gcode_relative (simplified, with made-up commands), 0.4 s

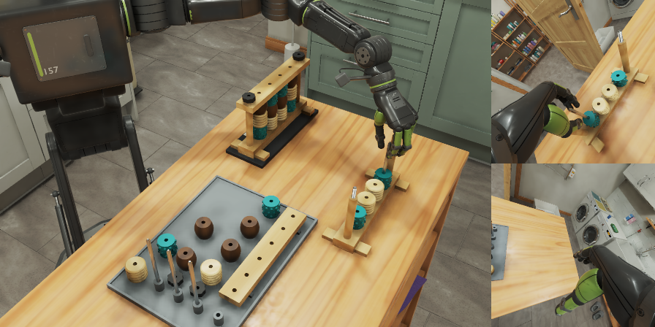R 580 -179 341, 0 0 -100, 100 0 0, 96, tips 15 -12 123, 21 106 124, 4 106 125, -13 107 122, -28 104 102. L 510 646 140, 2 -1 -100, -98 -21 -2, 22, tips 15 -28 125, 25 -65 126, 6 -66 125, -9 -40 65, -21 -39 58. Base. Camera 1302 27 938, -71 24 -66, 34 94 -2

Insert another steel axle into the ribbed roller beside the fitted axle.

T2 G91 G1 X1.7 Y-7.7 Z37.1 A0.0 B0.0 C0.0 S28.7
T2 M100 (index) -1.7 -0.2 0.8
T2 M100 (middle) 0.1 1.0 0.7
